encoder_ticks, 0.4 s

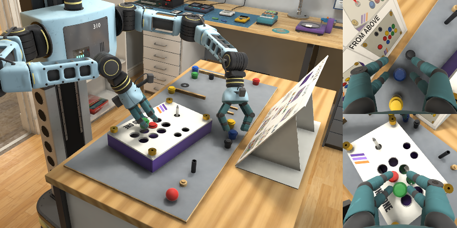R joints 96 52 -95 121 -97 57 -72, 467 -65 113, 31 43 -85, 81 -59 0, 26, tips 18 -21 131, 19 21 131, -19 22 132, -19 -22 131. L joints 86 33 -92 64 -81 55 -109, 670 144 62, 35 -38 -85, -73 -69 1, 45, tips 19 31 131, 19 -31 131, -19 -31 131, -19 30 131. Torso joints 657. Base. Camera 1082 -743 679, -52 68 -52, 78 63 3
3141,2639,962,3430,946,2692,1233,26,18,-21,131,19,21,131,-19,22,132,-19,-22,131,3027,2419,1006,2771,1125,2675,806,45,19,31,131,19,-31,131,-19,-31,131,-19,30,131,657,0,0,2048

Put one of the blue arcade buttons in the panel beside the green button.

3116,2642,947,3432,907,2667,1240,27,18,-22,131,19,22,131,-19,10,128,-19,-11,127,3006,2416,1001,2767,1116,2650,801,36,19,26,131,19,-26,131,-19,-26,131,-19,26,131,657,0,0,2048
